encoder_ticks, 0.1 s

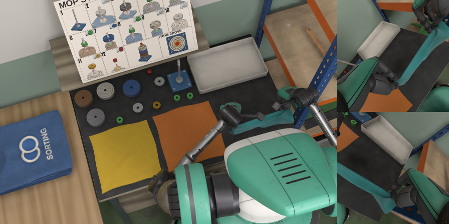R joints 6 32 -13 121 28 -90 15, 405 -210 130, -20 -4 -98, 96 20 -21, 0, tips 11 47 121, 23 51 126, 4 58 126, -13 48 122, -28 49 109. L joints 21 15 -46 117 13 -95 42, 366 -17 131, -22 -5 -97, -95 22 20, 0, tips 15 -36 125, 21 -51 126, 4 -49 126, -13 -47 122, -28 -49 109. Torso joints 358. Base. Camera -261 254 1709, 41 -1 -91, -12 -99 -4
2115,2407,1903,3427,2367,1030,2219,0,11,47,121,23,51,126,4,58,126,-13,48,122,-28,49,109,2284,2221,1520,3376,2202,973,2527,0,15,-36,125,21,-51,126,4,-49,126,-13,-47,122,-28,-49,109,358,0,0,2048

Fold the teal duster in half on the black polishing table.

2128,2404,1898,3406,2373,1020,2213,0,19,73,106,18,27,114,4,46,121,-13,48,122,-28,49,109,2285,2218,1525,3363,2211,976,2522,0,17,-61,116,19,-37,120,5,-41,122,-13,-47,122,-28,-49,109,358,0,0,2048
